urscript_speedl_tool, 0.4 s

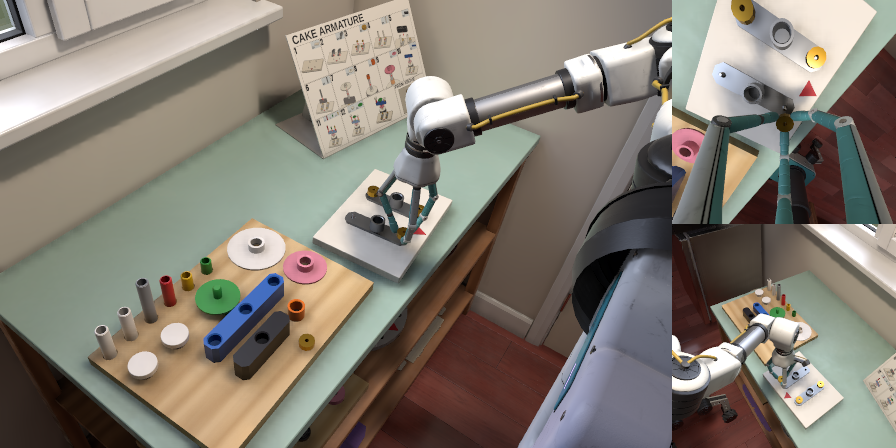R 186 766 799, -1 100 0, 86 0 -51, 23, tips 0 -16 199, 15 9 199, -16 10 199. Base. Camera 830, 5 69 73, 100 -7 0

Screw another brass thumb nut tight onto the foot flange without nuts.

speedl(in_tool([0.028, -0.017, 0.007, 0.00, 0.00, 0.00]), a=5)
rq_move(244)
set_thumb([0.000, -0.007, 0.004])
set_index([0.005, 0.006, 0.003])
set_middle([-0.007, 0.002, 0.005])
set_base([0.000, 0.000, 0.000])
